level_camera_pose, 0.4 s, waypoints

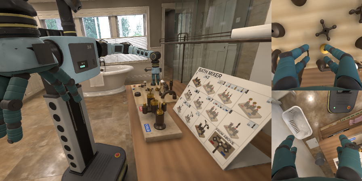R -188 112 213, 0 100 0, 29 0 96, 112, tips 19 -66 131, 19 66 131, -19 66 131, -19 -66 131. L 148 320 988, -1 100 -1, 5 1 100, 39, tips 18 27 131, 19 -28 131, -19 -28 131, -19 28 131. Base. Camera 416, -2 36 93, 100 7 0
R453528303500600500529500596112t500500500i500500500m500500500r500500500 L537580497499600499505501600039t500500500i500500500m500500500r500500500 B500500500

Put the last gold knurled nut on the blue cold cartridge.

L542588506500600500495500600039r500501500
